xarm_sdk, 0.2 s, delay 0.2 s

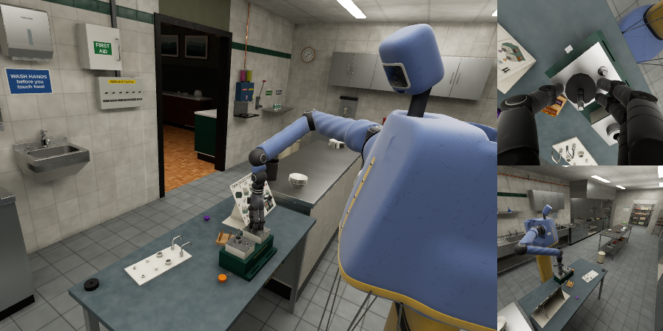R 565 -354 162, 0 0 -100, -60 80 0, 58, tips 0 -41 177, 15 39 178, -15 39 178. Base. Camera 250 842 921, 28 -90 -34, -94 -32 8
arm.set_servo_cartesian([564.5, -353.8, 161.7, 179.8, -0.2, -143.5])
arm.set_gripper_position(322)
arm.move_thumb(0.0, -41.1, 176.7)
arm.move_index(15.2, 39.0, 178.1)
arm.move_middle(-15.2, 39.3, 178.4)
base.move(0.0, 0.0, 0.0)

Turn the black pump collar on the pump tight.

arm.set_servo_cartesian([564.6, -354.5, 161.2, 179.7, -0.2, -143.6])
arm.set_gripper_position(263)
arm.move_thumb(0.0, -36.1, 176.7)
arm.move_index(15.2, 34.0, 178.1)
arm.move_middle(-15.2, 33.3, 178.4)
base.move(0.0, 0.1, 0.0)
